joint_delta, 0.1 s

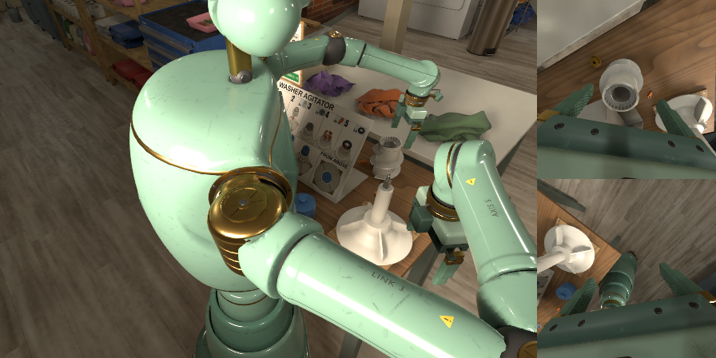R joints 102 49 -93 127 -119 108 -137, 369 -182 309, 0 0 -100, 0 -100 0, 110. L joints 88 41 -99 62 124 -97 49, 551 355 176, -11 0 -99, -1 -100 0, 110. Torso joints 375. Base. Camera 72 -526 850, 2 73 -68, 100 -7 -5

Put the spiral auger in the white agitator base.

L502513492508536456513500
